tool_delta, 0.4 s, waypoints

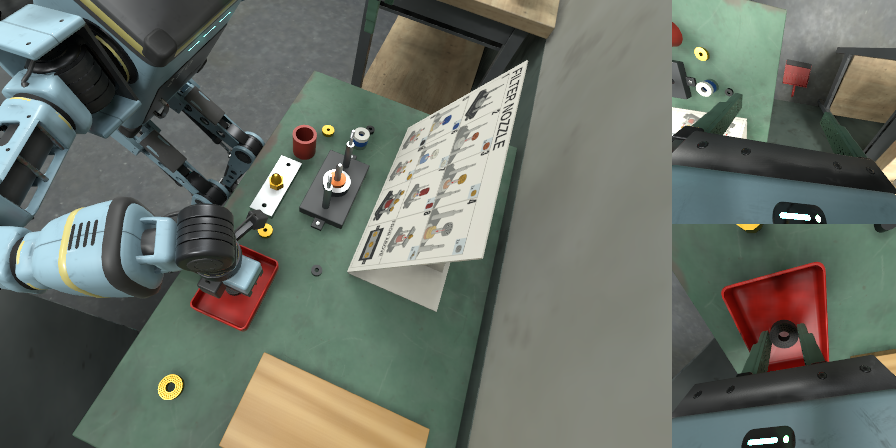R -124 617 168, 0 100 0, 92 0 -38, 37. L 145 454 743, 0 100 0, 43 0 90, 110. Base. Camera 650, 9 90 43, 99 -10 0

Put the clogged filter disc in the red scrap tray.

R499500513500500501494 L500500500 B499500500
